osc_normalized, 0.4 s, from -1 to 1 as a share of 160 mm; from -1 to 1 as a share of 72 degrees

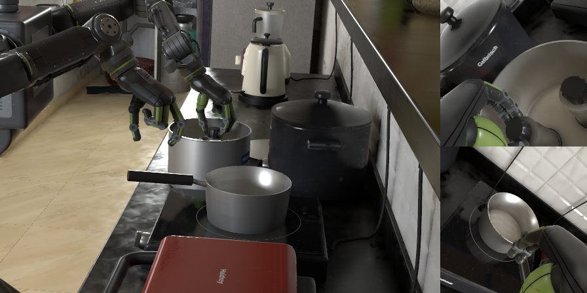R 399 -325 218, 0 0 -100, 98 -18 0, 56, tips 15 11 124, 24 83 126, 7 82 126, -10 40 66, -22 39 60. L 513 63 124, 1 0 -100, -96 28 -1, 23, tips 15 -28 124, 24 -66 125, 6 -65 125, -10 -42 57, -22 -41 52. Base. Camera 514 -1697 635, 1 95 -30, 100 0 4

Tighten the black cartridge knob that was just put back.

[0.000, 0.000, 0.000, 0.000, 0.000, 0.000, -0.18, 0.000, 0.000, 0.000, 0.000, 0.000, 0.000, 0.000, 0.000, 0.000, 0.000, 0.000, 0.000, 0.000, 0.000, 0.000, -0.007, -0.002, 0.000, 0.004, 0.003, -0.430, 0.82, 0.000, 0.000, 0.000, 0.000, 0.000, 0.000, 0.000, 0.000, 0.000, 0.000, 0.000, 0.000, 0.000, 0.000, 0.000, 0.000, 0.000, 0.000]
